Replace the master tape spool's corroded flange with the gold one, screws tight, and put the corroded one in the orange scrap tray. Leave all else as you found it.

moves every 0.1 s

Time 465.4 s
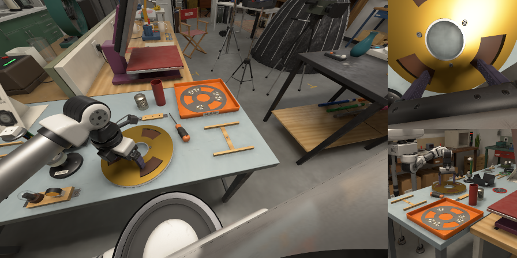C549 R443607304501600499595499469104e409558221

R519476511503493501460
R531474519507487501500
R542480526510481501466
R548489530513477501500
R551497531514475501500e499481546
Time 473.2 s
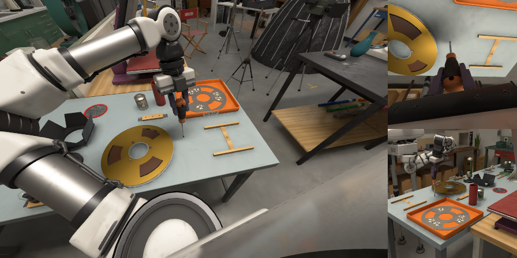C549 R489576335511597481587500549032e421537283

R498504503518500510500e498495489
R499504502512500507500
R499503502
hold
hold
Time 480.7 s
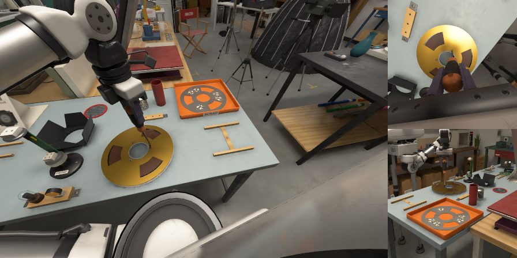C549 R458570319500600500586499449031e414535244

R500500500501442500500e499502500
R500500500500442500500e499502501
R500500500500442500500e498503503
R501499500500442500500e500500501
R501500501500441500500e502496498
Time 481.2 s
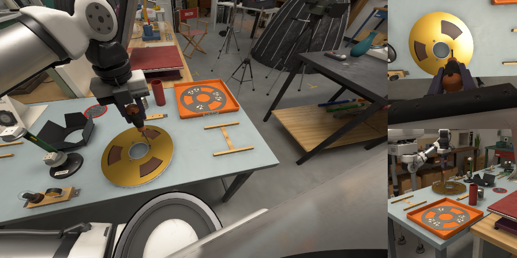C549 R458569319500600500588500547031e414536245

R501500500500441499500e502497498
R500500500501442499500e499502500
R499501500501442500500e499502500
R500501501500442500500e499502502
R500501501500447500500e501497500
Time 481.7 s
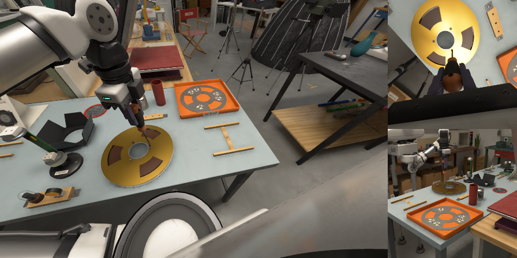C549 R458570319500600501504499600031e414535245

R500505501500471500500
R500508500500501500500
R500507500500530500500
R500506500500548500500e488526513
R499505500500557500500e491522511
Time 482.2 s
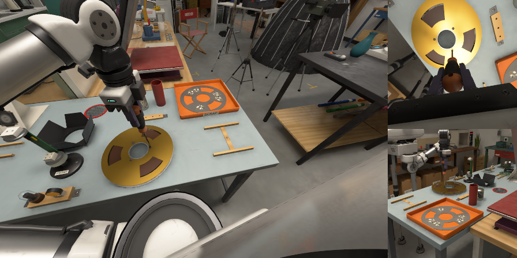C549 R458571319499600500514500599031e411540248

R499505500500559500500e494515506
R499505500500559500500e497507501
R500505500500559500500e499503499
R500505501500559500500e499502498
R500505501500559500500e499503499
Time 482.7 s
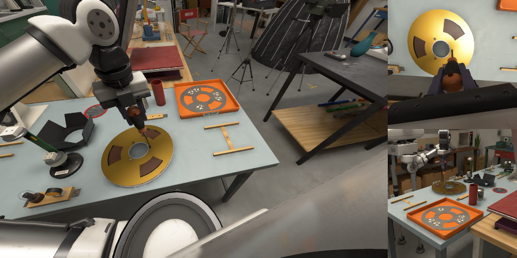C549 R458571319499600500592500539031e410543250

R499505501500559500500e499502498
R500505501500560500500e499503499
R500505501500560499500e498505500
R500505501500559499500e498505500
R500505501500559499500e499501497
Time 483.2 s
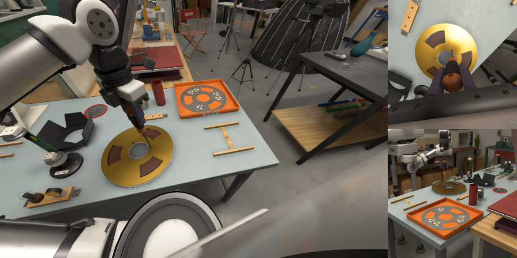C549 R458571319499600500581500441031e410543250

R500505501500559499500e500501498
R500505501499559499500e498505501
R500505501499559499500e499503501
R500505501499559500500e499502500
R501505501500559500500e499502499
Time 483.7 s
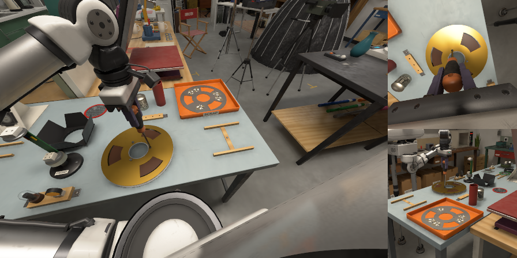C549 R457571319499600500502500400031e410543249

R501505501499560500500e498503499
R500505501499560499500e500500498
R500504501499559499500e499502499
R501504500499559500500e498504501
R501504500500559500500e498505501
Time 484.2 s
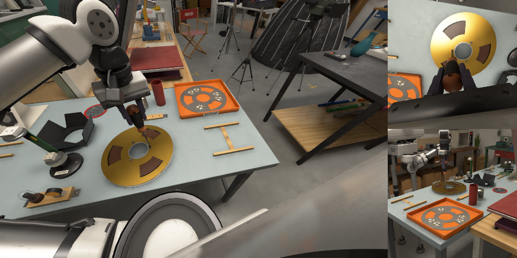C549 R457571320500600500415500447031e410543250

R501504500499556500500e496510506
R500504501499537500500e496511507
hold
R500504500
hold
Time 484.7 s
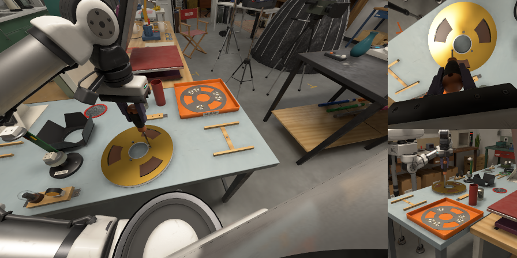C549 R458571320499600500400499507031e409545252

R500503500
R500499500500494499500
R500494500500484499500
R500493500500467499500
R500496500500452500500e514469480
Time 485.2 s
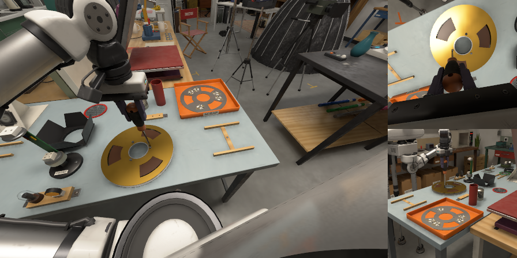C549 R458569320500600500401500484031e411541249

R500499500500444500500e511476484
R500500499500443500500e505489492
R500500500500442499500e499501499
R499500500500442499500e500500498
R500499500500442500500e500500499
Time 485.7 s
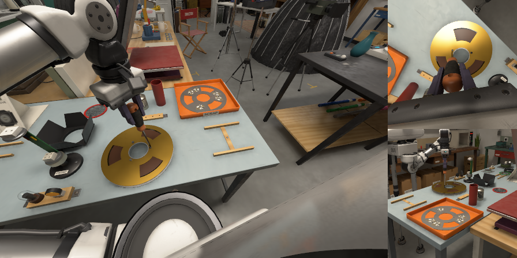C549 R458569319500600499461500408031e414535245

R500500499500442500500e500499499
R500500499501442500500e499501499
R500500499501442500500e498503500
R500500500500442500500e499502500
R501500500500442499500e500502501
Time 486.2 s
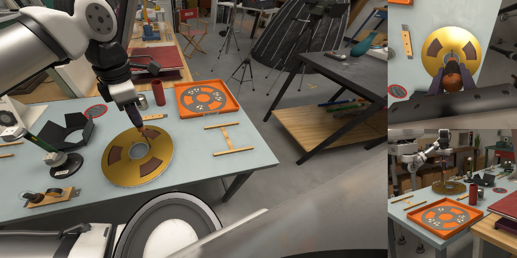C549 R458570319500600500550500413031e414536245

R501500500500442499500e501498499
R501500500500442500500e500499499
R500500500500442500500e501498499
R500500500500442500500e500501500
R500499500500441500500e499502501
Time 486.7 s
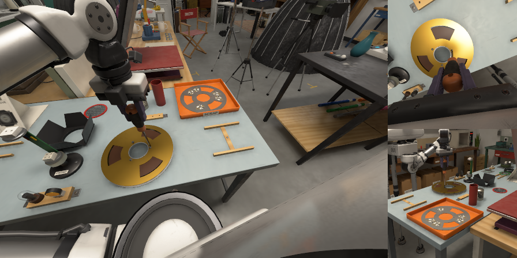C549 R458569319500600500600500508031e414535244

R500500500500441500500e499501501
R500500500500442500500e499501501
R501500500500442500500e500499499
R501501501501442500500e500500500
R500501501500442500500e500499499
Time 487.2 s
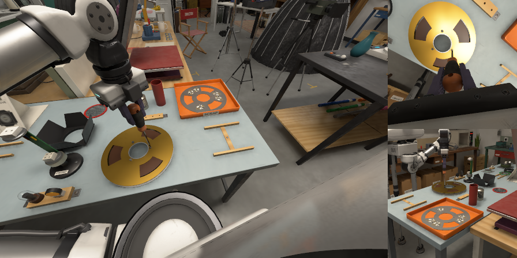C549 R458570319500600500544500590031e414535245

R500500500500442499500e500500500
R500501500500447499500e500500500
R500505500500471500500
R500509500500501500500
R500507500500530500500e489523513
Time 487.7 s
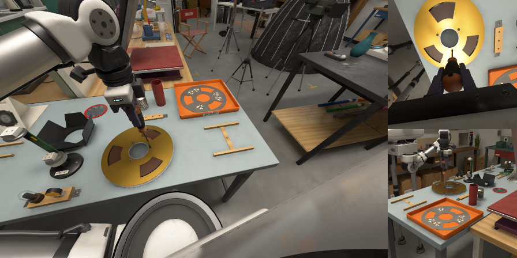C549 R458571319500600500483500599031e413536245

R500505500500548500500e486531518
R499505501499557500500e491520510
R500504500500559500500e497507502
R500504500500559500500e499502498
R500504500500559500500e499503499
